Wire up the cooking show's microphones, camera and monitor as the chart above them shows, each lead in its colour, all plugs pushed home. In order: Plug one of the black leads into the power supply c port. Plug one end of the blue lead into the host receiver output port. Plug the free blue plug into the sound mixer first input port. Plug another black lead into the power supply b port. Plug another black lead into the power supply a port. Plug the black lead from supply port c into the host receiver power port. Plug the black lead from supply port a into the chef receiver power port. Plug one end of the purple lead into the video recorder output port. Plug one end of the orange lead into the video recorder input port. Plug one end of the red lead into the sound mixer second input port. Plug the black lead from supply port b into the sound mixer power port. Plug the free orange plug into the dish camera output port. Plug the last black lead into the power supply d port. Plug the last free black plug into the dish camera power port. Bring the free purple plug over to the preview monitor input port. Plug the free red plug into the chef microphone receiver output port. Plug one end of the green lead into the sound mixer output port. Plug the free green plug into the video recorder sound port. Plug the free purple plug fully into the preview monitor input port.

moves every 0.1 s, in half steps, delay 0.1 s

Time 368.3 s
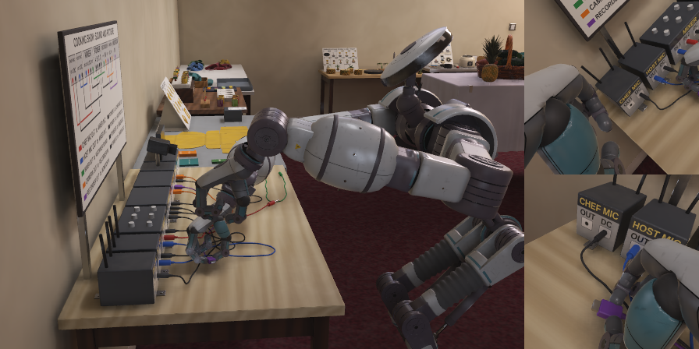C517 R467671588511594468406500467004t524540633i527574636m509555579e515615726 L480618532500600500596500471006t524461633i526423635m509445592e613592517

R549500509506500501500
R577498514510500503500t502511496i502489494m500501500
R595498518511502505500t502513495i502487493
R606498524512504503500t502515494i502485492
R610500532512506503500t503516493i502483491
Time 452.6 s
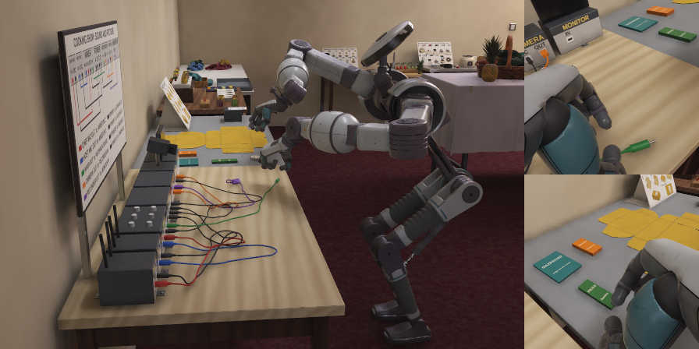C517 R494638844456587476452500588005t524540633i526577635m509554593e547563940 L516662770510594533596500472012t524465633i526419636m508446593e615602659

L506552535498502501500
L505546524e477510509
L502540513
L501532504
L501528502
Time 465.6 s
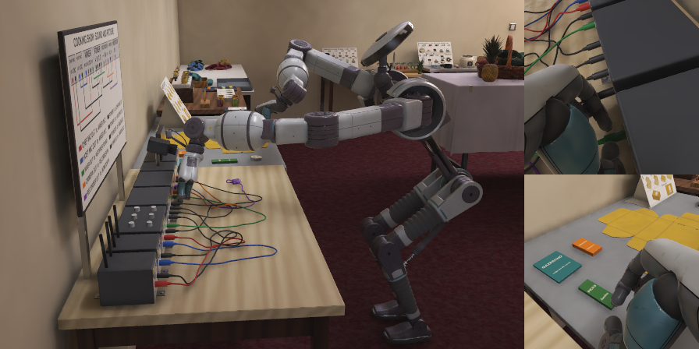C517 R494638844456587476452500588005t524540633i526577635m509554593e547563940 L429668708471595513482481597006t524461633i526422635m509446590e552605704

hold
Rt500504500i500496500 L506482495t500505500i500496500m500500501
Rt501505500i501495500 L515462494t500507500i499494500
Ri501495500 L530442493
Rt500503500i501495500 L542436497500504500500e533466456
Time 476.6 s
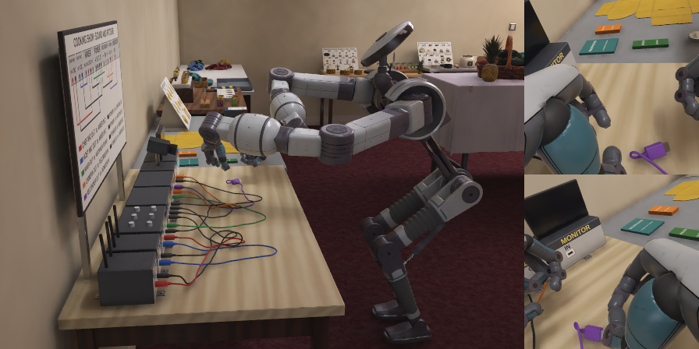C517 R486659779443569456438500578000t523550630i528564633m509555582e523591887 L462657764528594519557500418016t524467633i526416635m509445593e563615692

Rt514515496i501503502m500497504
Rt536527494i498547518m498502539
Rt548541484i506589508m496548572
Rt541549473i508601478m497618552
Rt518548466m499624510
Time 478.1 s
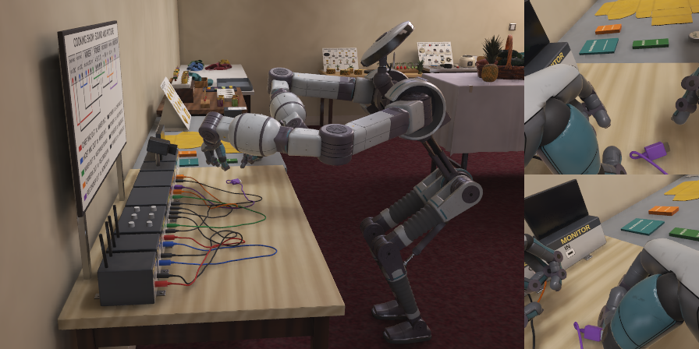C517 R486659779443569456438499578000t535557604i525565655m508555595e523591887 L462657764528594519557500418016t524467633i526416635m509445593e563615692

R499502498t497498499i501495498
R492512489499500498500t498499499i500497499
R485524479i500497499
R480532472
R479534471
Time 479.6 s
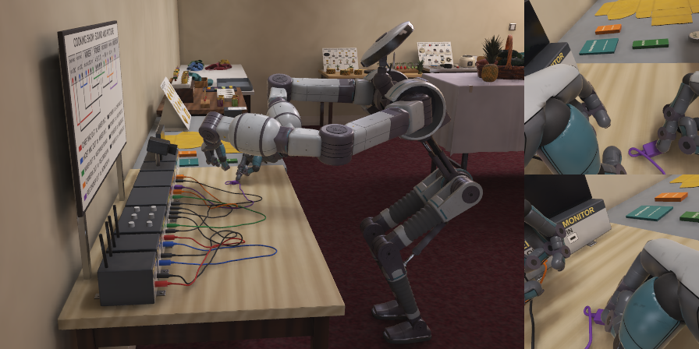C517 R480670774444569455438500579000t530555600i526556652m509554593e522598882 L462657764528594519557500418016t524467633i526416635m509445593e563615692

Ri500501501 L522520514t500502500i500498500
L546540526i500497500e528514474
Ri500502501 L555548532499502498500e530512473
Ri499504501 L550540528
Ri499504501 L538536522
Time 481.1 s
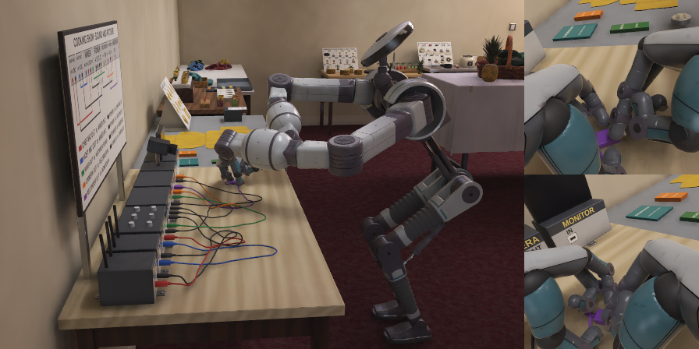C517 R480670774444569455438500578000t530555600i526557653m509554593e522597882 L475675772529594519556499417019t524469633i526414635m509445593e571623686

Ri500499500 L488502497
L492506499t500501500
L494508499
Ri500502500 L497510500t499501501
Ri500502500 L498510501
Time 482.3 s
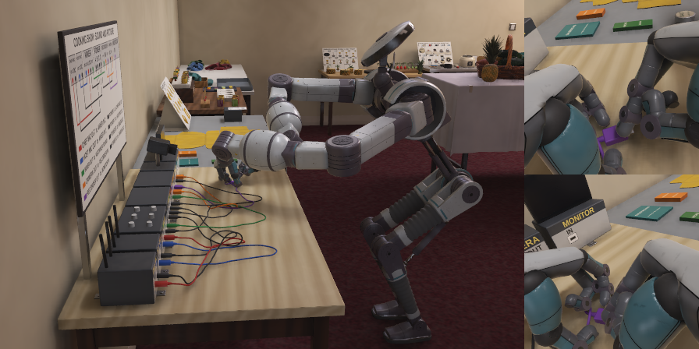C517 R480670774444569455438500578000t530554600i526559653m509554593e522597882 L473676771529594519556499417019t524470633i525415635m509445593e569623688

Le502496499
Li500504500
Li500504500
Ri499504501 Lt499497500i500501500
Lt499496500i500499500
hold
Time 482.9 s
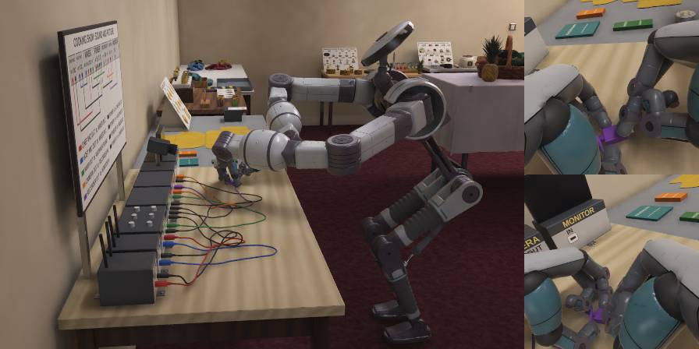C517 R480670774444569455438500578000t530554600i526559653m509554593e522597882 L473677771529594519556499417012t525465633i526420635m509445593e569623687

Lt499496500
hold
Lt499497501
Ri499505501 Lt499497501
hold
hold
Lt499497500
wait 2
Ri499506502
hold
Ri499505501
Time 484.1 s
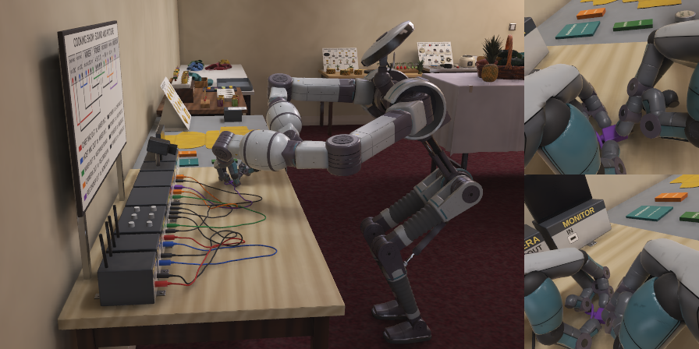C517 R480670774444569455438500578000t530554600i526560654m509554593e522597882 L473677771529594519556499417007t525460633i526419635m509445593e570623687

hold
Ri499503501
Ri498508502
Ri498507502 Lt499500499i500503499
Ri499502500 Lt500492496i501510496m500500497
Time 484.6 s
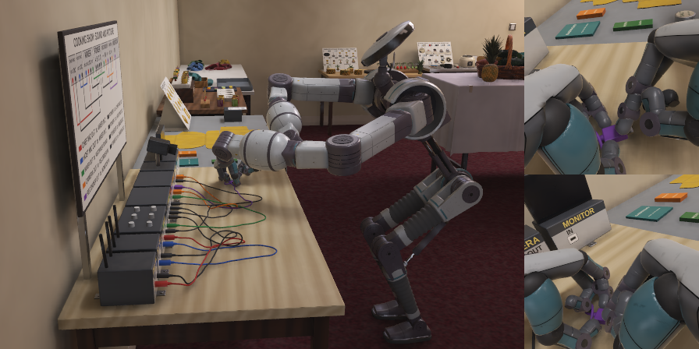C517 R480670774444569455438500578000t530555600i526561654m509554593e522597882 L473677771529594519556499417007t525460633i526419635m509445593e570623687

Lt501485493i503517493m500501496
Lt502482492i503518492
R500504500i499503501 Lm500500496
R501494502 L500506500500500500500t502482492m500500496
R505482504 L500508500i504518491m500500496
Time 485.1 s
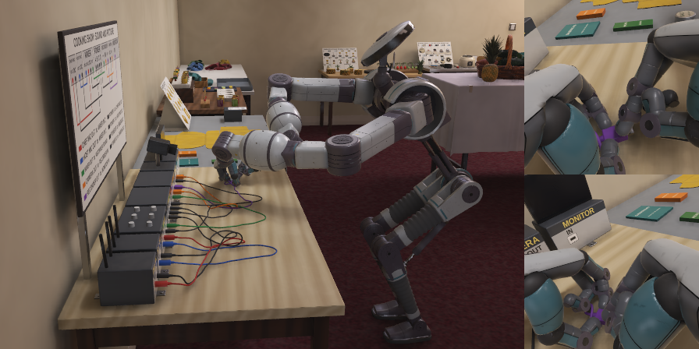C517 R480670774443569455438500579000t530554600i526560654m509554593e522597882 L473677772529594519556500417003t525458632i526423634m509446588e569623687

R518466511i500499500 Lt502482491m500500496
R534460523i500497499 L500506500
R547460535 L501500502t502482492m500500496
R555464539e505468534 L501490502
R558472539i500499500e507446520 L500476500t501483492i500517491m500499497
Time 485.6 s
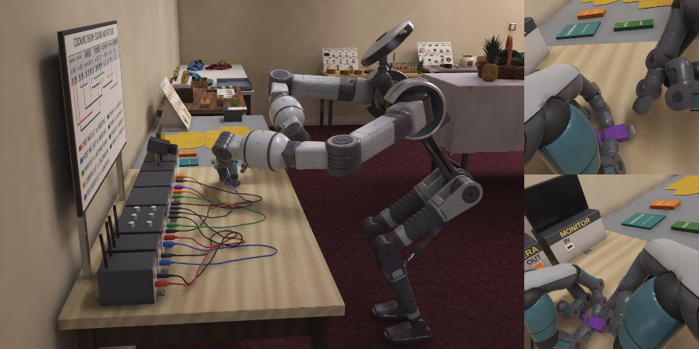C517 R486662779444569455438500578000t530555600i526561654m509554593e523592887 L473677771528594519556500417002t525457632i530423635m509446582e570623687

R555478539e507446517 L500464500t501487494i499514493m500499497
R547486530e507460513 L502458499t500491496i499511495m500499497e498478497
R532490521e506464505 L500454500t501492497i501510496m500499498e499478498
R515494511e504472499 L500466500e502486499
Re502488499 Le500498500
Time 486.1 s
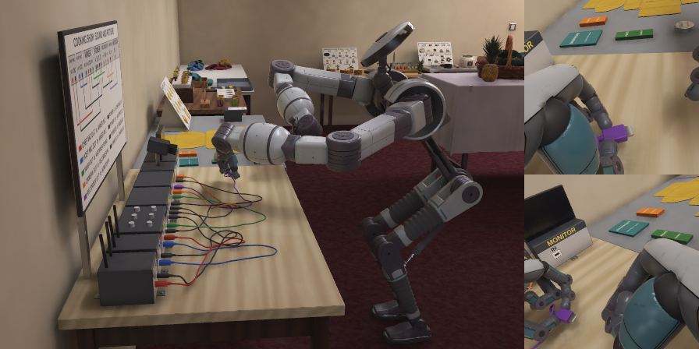C517 R499657787443569455438500578000t530554600i526560654m509554593e524581891 L473667771528594519556500417003t524457632i526422635m509444578e569619686

hold
hold
hold
hold
hold
R502500499
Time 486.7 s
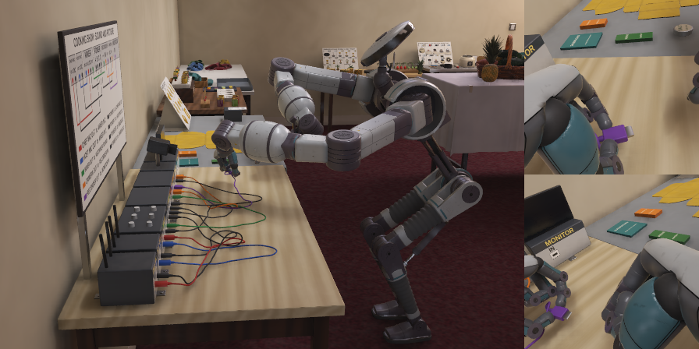C517 R500657788444570455438500578000t530554600i526560654m509554593e525580891 L473666772529594519556499417004t524458632i526423636m509444577e569618687

hold
hold
hold
R501490519 L497496502500492500500
R502480540 L494490502500484500500
R504468566 L492482503500474500500
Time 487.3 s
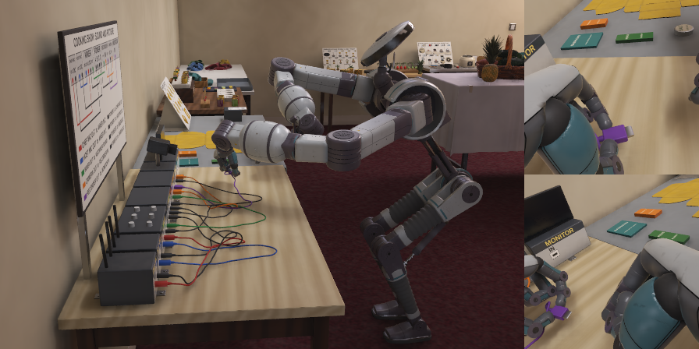C517 R500656789444570455438500578000t530554600i526560654m509554593e525579892 L473666772528594519558499418004t524458632i526423636m509444577e570618686

R504464584 L491478504502468499500
R502462598502500499500 L489478505503464500500t502490496i502511495m500500501
R500466602502502496500e542468608 L487482507501462502500t502488495i502513494e520478480
R495472602502502496500e546470610 L487486507500462500500t503486494i503514493e519474481
R492474605502502496500e551478611 L487490509500462500500t502484493i503516492e512476486
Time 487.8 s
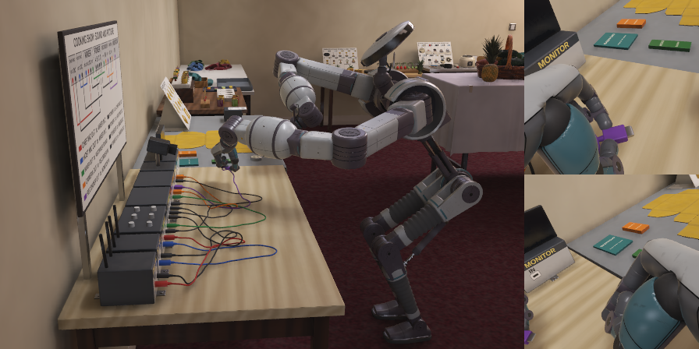C517 R501647810444570456438500579000t530554600i526560654m509554593e531573915 L470661773522594527578500438004t524458632i526423636m509444578e574615682

R490476606504502495500e559486615 L485494511500462500500t503482491i504518490e510482490
R490478606505504496500e564490612 L484498509500460500500t503481490i503520489e510482493
R490478606505504496500e569494608 L484496509501460502500e505480494
R490478606e579498608 L484496509501462502500e503480498
R490480606504502495500e583510608 L485496511501462502500e498484501
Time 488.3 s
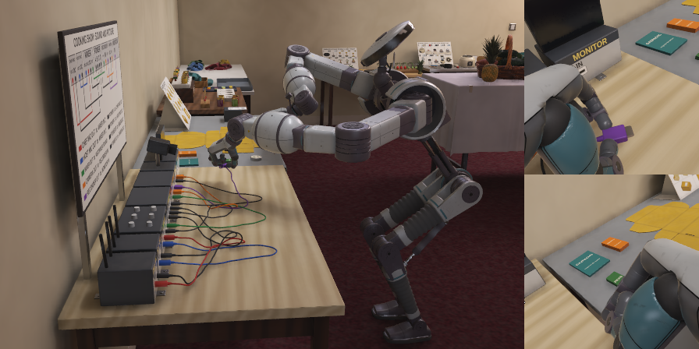C517 R499641838446573459440500580000t530554600i526560654m509554593e547569944 L465660776512593534595499469003t523457633i526422636m509444578e576609680

R489478604504502495500e584538609 L487494512500462500500e494486505
R490478606504504495500 L487498512500462500500e490490507
R489480607502504496500 L484496512500462500500e487492509
R490478606503502498500e593552588 L484496509500460500500e484496512
R491478603503502498500 L485496511500460500500e480498517
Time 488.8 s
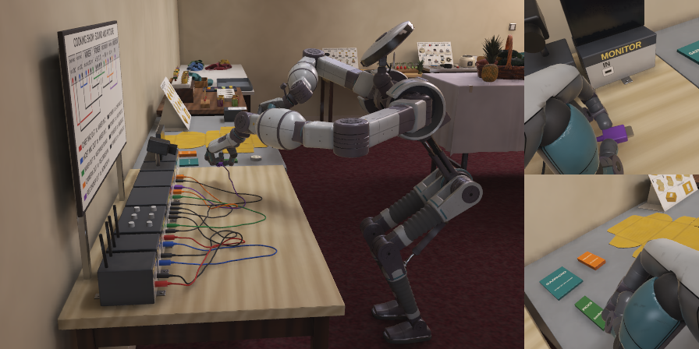C517 R496636865448576462442501581000t530554600i526560654m509554593e570576971 L461659779500593537600500502003t523457633i526422636m509444578e574606681

R492482597502504496500 L485496513500460500500e479498518
R491484583 L485498513500462500500e472498526
R493486562502502499500 L485498511498462501500
R496490542e537518520 L484496512498462501500
R498496521e517518510 L484500512500462500500
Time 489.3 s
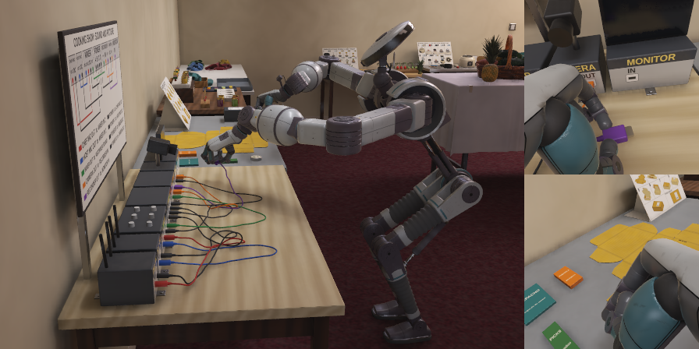C517 R494631888449578464443501582000t530554600i526560654m509554593e591585986 L457657781486592536593500536003t523457632i526422636m509444578e568606686

L483500510500462500500
L483502510500462500500
L483504510500462500500
L481508511497462500500e461498545
L481508511497464500500e461496548
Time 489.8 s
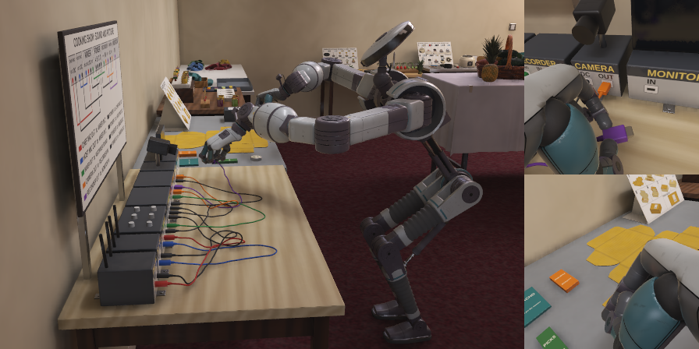C517 R494631890449578465443500582000t530554600i526560654m509554593e593587987 L452657784474592531576500565003t523457632i526422636m509444578e560607695

L479506512497464500500e462500550
L481508511499464498500e463504551
L481508511499464498500e463504554
L483510510499464498500e464506556
L481510511500464500500e465506557
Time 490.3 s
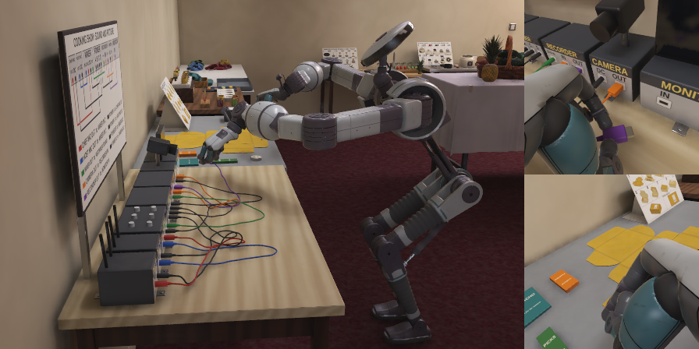C517 R494631890449578465443500582000t530554600i526560654m509554593e593587987 L446658786466592521552500586003t523457632i527422636m509444578e550607708

L481508511498464501500
L481508511497464500500
L481508511499466498500
L479508512499466498500
L481508511500466500500
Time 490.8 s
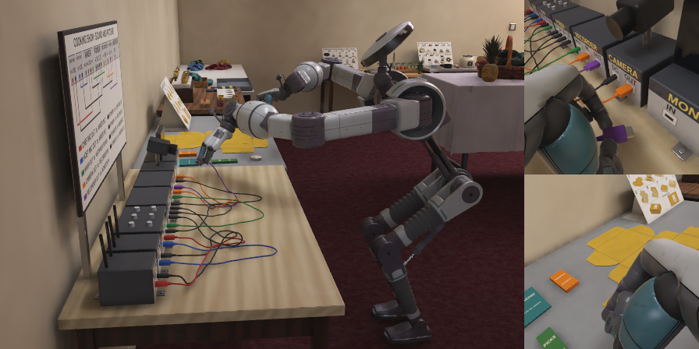C517 R494631890449578465443500582000t530554600i526560654m509554593e593587987 L441660788461591509523500597003t523457632i527422636m509444578e542609722

L482506513498466501500e475500565
L483506510498470501500
L487504509497476500500
L491504504499484498500
L495502504500492500500t504483492i503519490
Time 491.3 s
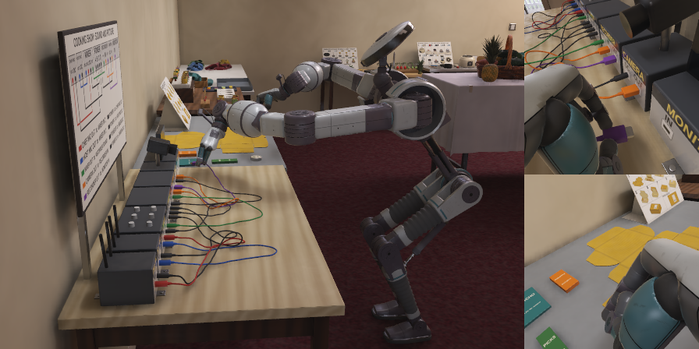C517 R494631891449578465443500582000t530554600i526560654m509554593e593587987 L436662790459591498496500600003t523457632i527422636m509444578e537610738

Lt503487494i502515492m500500499
R500500500 Lt503491496i502511494m500499498
Lt502492497i502510495m500500499
hold
Lm500501501
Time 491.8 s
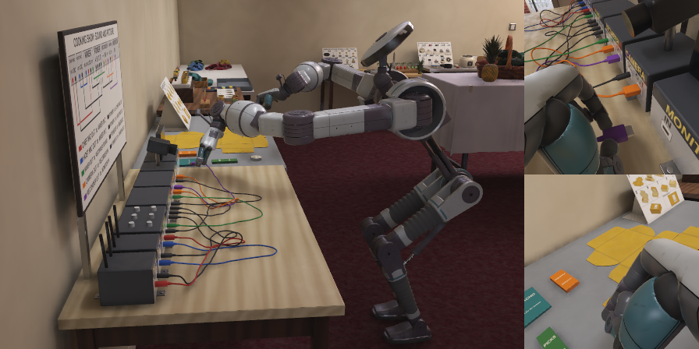C517 R494631890449578465443500582000t530554600i526560654m509554593e593587987 L436662791459591497492500600004t524457633i526423636m509443577e536611740

hold
R500502500
hold
hold
hold
L487508499499494496500
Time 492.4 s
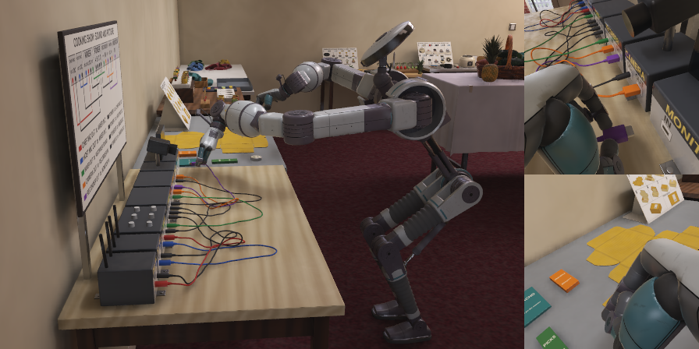C517 R494631891449578464443500582000t530554600i526560654m509554593e593587987 L436662791459591497492500600003t524458633i526423636m509444578e536611740

L474516502498488494500
L464522504499484491500
L462522505497484490500t502489495i502512494m500500501
L465518503498488494500t502487494i502514493
L471514501499494498500t502485493i503515492
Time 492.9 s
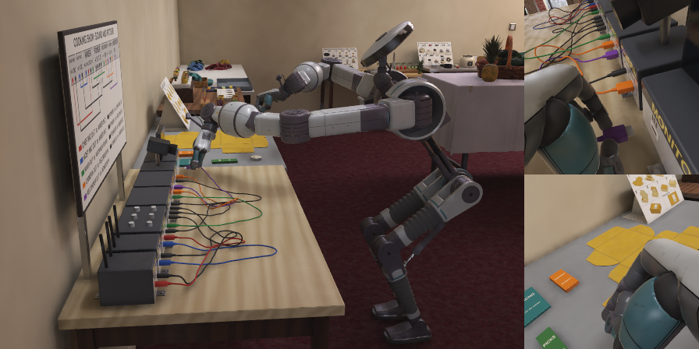C517 R494631891449578465443500582000t530554600i526560654m509554593e593587987 L429666791466594492483502598003t524457633i526423636m509444578e533612753

L483508497498498501500t503483492i504517491
Lt503482491i504519490
hold
Lt502487494i501515492m500499499
Lt502491496i500511494m500499498
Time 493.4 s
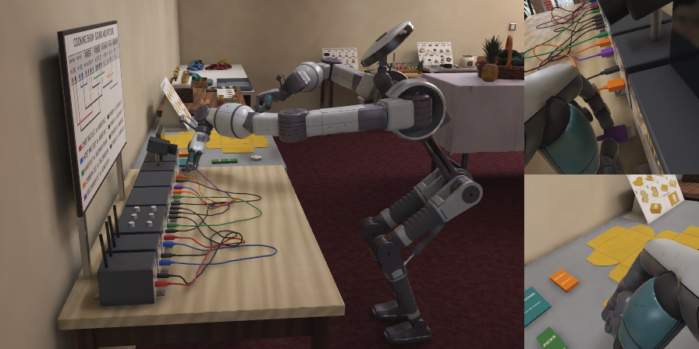C517 R494631890449578465443500582000t530554600i526560654m509554593e593587987 L426668790467594491480503598003t524457633i528423636m509444579e532613759

Lt502492497i500510495
Lm500501500
hold
hold
hold
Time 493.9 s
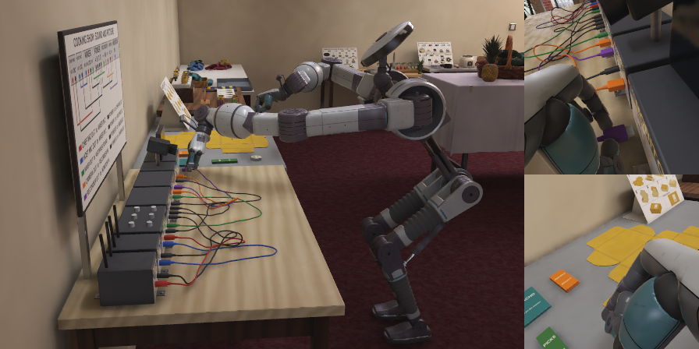C517 R494631891449578464443500582000t530554600i526560654m509554593e593587987 L426668791467594490480503598003t524458633i527423636m509444578e532613759

hold
L494498502501494494500
L491496504502490489500
L490496507t501490496m500500501
L492500503t501491496
L493500497
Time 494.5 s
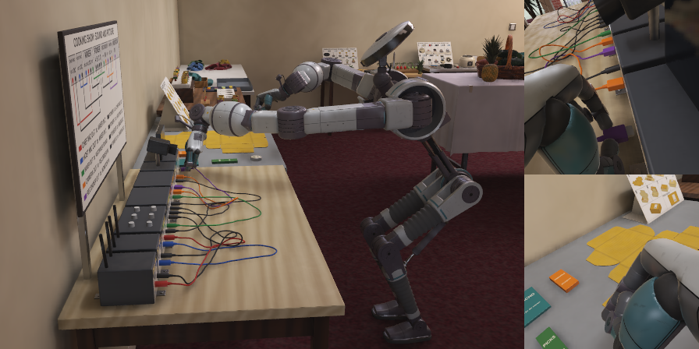C517 R494631891449578465443500582000t530554600i526560654m509554593e593587987 L424667791472596490476503597003t524457633i527423636m509445578e531612767

R500498497502500499500 L493500497
L492500499504498502500
R498500501 L491502501504496502500
L493502500497494500500
L491502501490494497500t503489495i502512494
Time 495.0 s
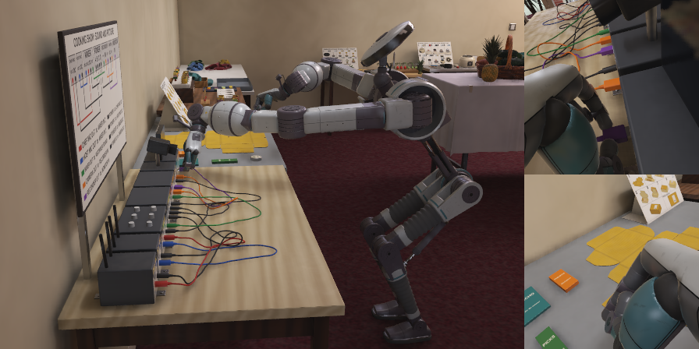C517 R494631890449579465443500582000t530554600i526560654m509554593e592587987 L422667791472595491474501597003t523457633i527422636m509444579e531612769

L490502500497494500500t503487494i502514493
L492502499507496503500t504486493i503516492
L492504496506498501500t504484492i504518491
L490504497499498498500t504482491i504519490
L488504501t504481491i503520489
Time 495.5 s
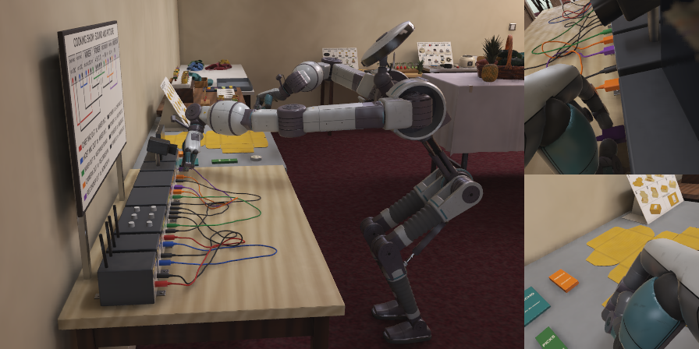C517 R494631890449579465443500582000t530554600i526560654m509554593e592587987 L422667791472596490470502595003t523457632i528422636m509444579e531612774

L488504501497500500500
L489504498t506482491
hold
L489504498
hold
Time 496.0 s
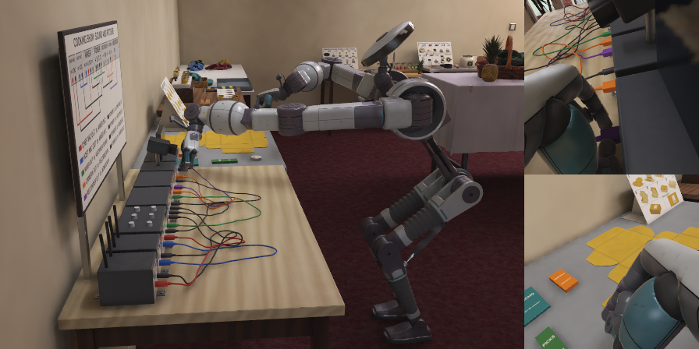C517 R494631890449579465443500582000t530554600i526560654m509554593e592587987 L420667791472595488470503595003t521457632i526422636m509444579e531612779

L493502500
hold
hold
hold
L492502499
hold
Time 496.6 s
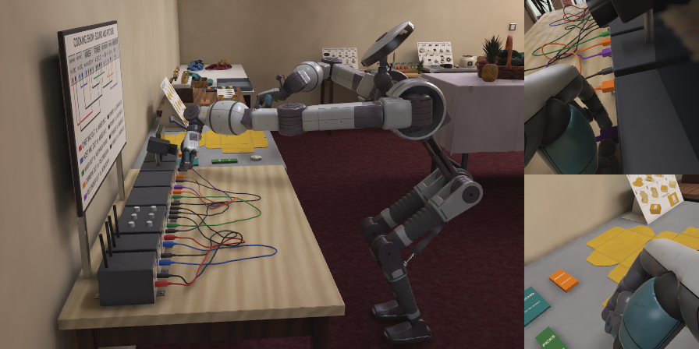C517 R494631891449579465443500582000t530554600i526560654m509554593e592587987 L420668791472595488470503595003t521456632i526422636m509444579e532612780

L490502500
L490502500
L490502500
L490500500
hold
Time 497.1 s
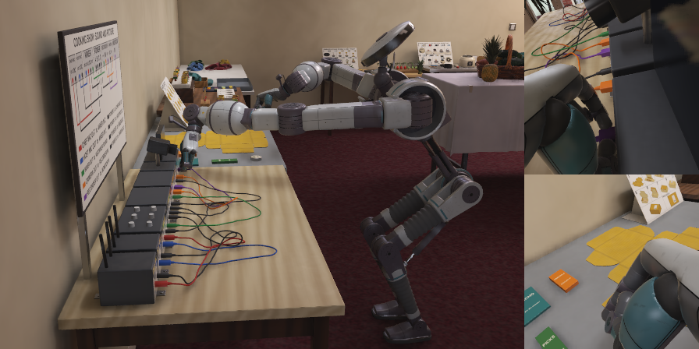C517 R494631891449579465443500582000t530554600i526560654m509554593e592587987 L419668791472595488470503595003t521456632i526422636m509444579e532612781

hold
hold
hold
L498500501
L504500502
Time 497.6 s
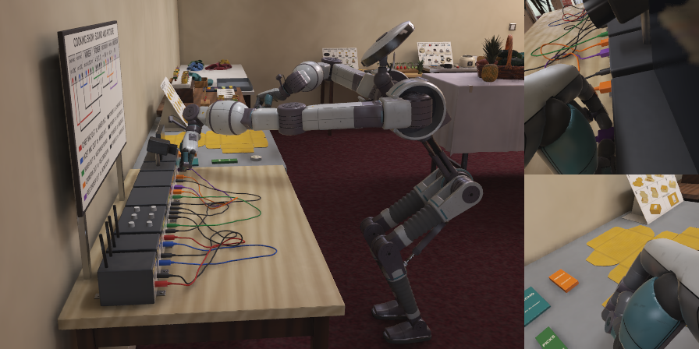C517 R494631891449579465443500582000t530554600i526560654m509554593e592587987 L419668790472595488470503595003t521456632i526422636m509444579e532612782

L504500502
hold
L501498502t505481490
hold
Lt503486493i503516492
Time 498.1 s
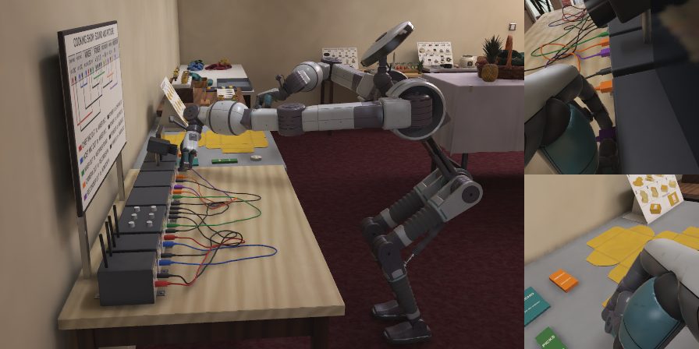C517 R494631891450579465443500582000t530554600i526560654m509554593e592587987 L420668791472595488470503595003t522457632i527422636m509444579e531612779

Lt501495498i501506498
Lt500501500i499500500
Li499499500
Lt500501500i500499500
Lt500501500i500499500
Lt500503500i500497499
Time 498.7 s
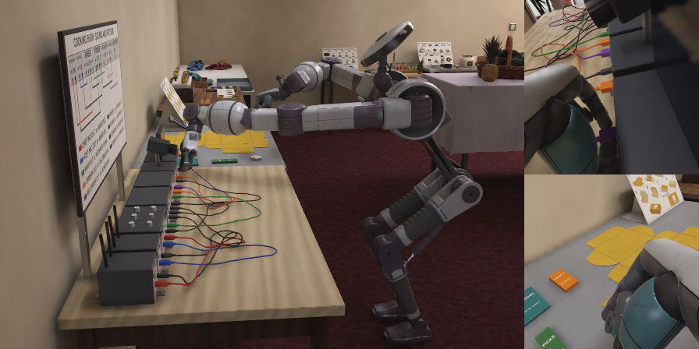C517 R494631891450579465443500582000t530554600i526560654m509554593e592587987 L420667791473595488470503595005t522458633i526420637m509444579e531612780

Lt501508500i499494498m500501504
Lm500500507
Li499497499m500500507
L500498500t501502501i500501500m500500508
L503484500i500502500m500500507
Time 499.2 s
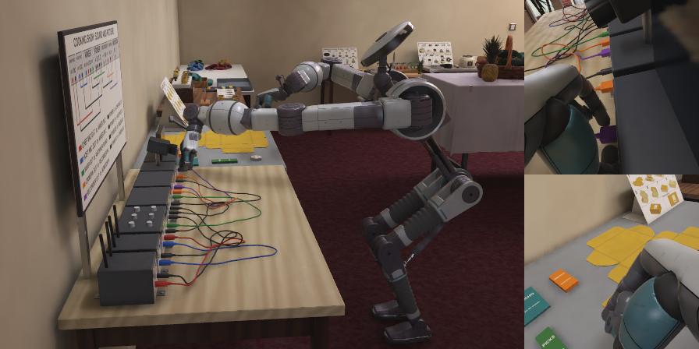C517 R494631891450579465443500582000t530554600i526560654m509554593e592587987 L420667791473595488470503595016t523466633i525414635m509445585e531612780

L508468501m500501506e500478476
L518450501
L531440502i500501500
L548432498502504499500
L563430489503508498500e506462389
